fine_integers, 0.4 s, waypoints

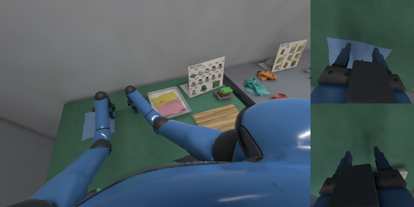R 603 -4 872, 1 1 -100, 100 0 1, 62. L 605 184 873, 0 0 -100, -100 1 0, 61. Base. Head -17 54. Camera 100 -23 1613, 55 -17 -81, -30 -95 0
60258,-357,87222,-22156,-22257,-137,6191,60471,18383,87292,-22064,22306,3,6111,0,0,0,-3015,9506

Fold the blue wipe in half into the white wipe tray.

60280,-286,87278,-22168,-22265,-48,6192,60473,18467,87273,-22069,22312,-10,6111,57,5373,17,-3028,9505
